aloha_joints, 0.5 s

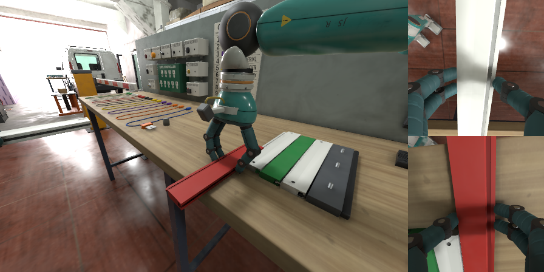R joints 84 38 -68 91 -99 89 -153, 472 -54 876, -2 2 -100, 73 68 0, 43, tips 0 -30 145, 12 30 146, -12 30 145. L joints 69 87 -52 115 -85 88 89, 408 339 965, 0 -1 -100, 72 69 0, 42, tips 0 30 145, 12 -29 146, -12 -30 146. Torso joints 470. Base. Head 0 24. Camera 200 0 1054, 91 0 -41, 0 -100 0
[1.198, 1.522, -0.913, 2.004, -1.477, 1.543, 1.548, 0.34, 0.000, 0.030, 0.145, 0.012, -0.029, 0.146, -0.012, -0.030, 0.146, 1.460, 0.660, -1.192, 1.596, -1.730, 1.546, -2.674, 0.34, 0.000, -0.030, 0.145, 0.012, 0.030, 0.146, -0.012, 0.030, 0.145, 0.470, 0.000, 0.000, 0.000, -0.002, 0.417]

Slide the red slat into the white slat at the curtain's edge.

[1.199, 1.522, -0.913, 2.004, -1.476, 1.544, 1.548, 0.22, 0.000, 0.003, 0.136, 0.012, -0.008, 0.140, -0.012, -0.010, 0.140, 1.462, 0.662, -1.190, 1.602, -1.728, 1.547, -2.670, 0.46, 0.000, -0.040, 0.146, 0.012, 0.039, 0.146, -0.012, 0.039, 0.146, 0.470, 0.000, 0.000, 0.000, -0.005, 0.417]
